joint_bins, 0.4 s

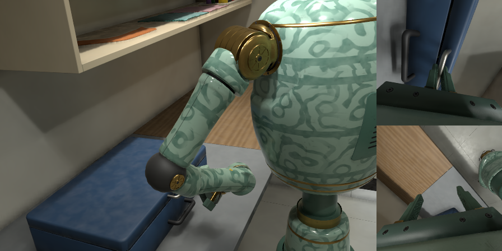R joints 82 70 -91 136 87 -88 5, 383 -264 322, 37 5 -93, -93 0 -37, 80. L joints 8 47 -82 112 -3 -127 76, 273 310 119, 77 52 -37, 30 21 93, 10. Torso joints 469. Base. Camera -588 751 748, 80 -46 -39, -53 -85 -9

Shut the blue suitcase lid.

128 128 128 128 128 128 128 185 128 127 128 125 128 130 128 16 128 128 128 128
